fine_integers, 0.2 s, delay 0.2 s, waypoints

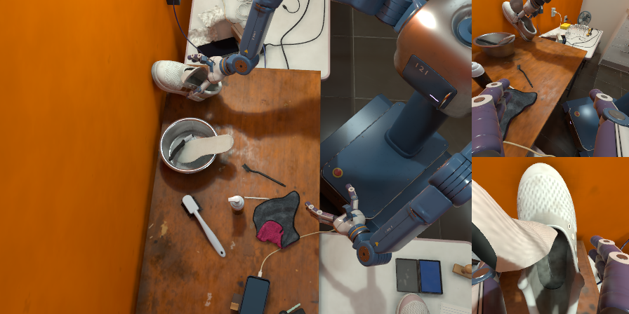R 584 -597 147, 54 -62 -57, -70 -71 10, 124, tips 0 -72 145, 12 70 147, -12 70 147. L 541 33 167, -23 -85 -47, -97 26 0, 125, tips 0 71 146, 12 -71 147, -12 -70 147. Camera 992 173 1576, -21 -29 -93, -76 65 -3
58429,-59707,14720,22969,-8775,11352,12422,0,-7158,14494,1151,6974,14652,-1151,6974,14654,54120,3259,16654,13132,-17076,7901,12457,0,7141,14580,1151,-7057,14666,-1151,-6995,14699

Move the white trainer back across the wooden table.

52075,-52808,21257,22957,-8782,11332,12393,0,-7159,14500,1151,6969,14660,-1151,6969,14662,54062,3289,16627,13226,-17072,7913,12419,0,7135,14583,1152,-7050,14672,-1151,-7022,14721
